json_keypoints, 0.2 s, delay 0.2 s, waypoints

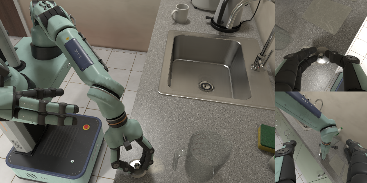R 437 -375 1184, 80 46 -38, 59 -69 41, 152, tips 0 -92 177, 15 90 178, -15 90 178. L 644 -400 944, 36 -27 -89, -81 -56 -16, 23, tips 0 23 175, 15 -23 177, -15 -23 177. Camera 703 -726 1645, -12 68 -73, 98 18 1
{"right": {"points": [340.2, -429.7, 1228.9, 385.8, -314.9, 1148.0, 487.5, -434.2, 1219.4], "thumb": [0.0, -91.8, 176.7], "index": [15.2, 90.1, 178.2], "middle": [-15.2, 90.1, 178.2]}, "left": {"points": [600.6, -368.1, 1050.9, 626.5, -412.4, 940.3, 661.5, -388.3, 947.2], "thumb": [0.0, 22.6, 175.2], "index": [15.2, -22.9, 177.4], "middle": [-15.2, -23.0, 177.4]}}

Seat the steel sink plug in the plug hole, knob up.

{"right": {"points": [340.0, -429.5, 1229.1, 385.6, -314.6, 1148.2, 487.4, -434.0, 1219.6]}, "left": {"points": [601.5, -369.0, 1049.8, 624.7, -415.5, 938.7, 665.4, -387.4, 946.8], "thumb": [0.0, 27.6, 177.5], "index": [15.2, -24.9, 178.4], "middle": [-15.2, -25.0, 178.4]}}
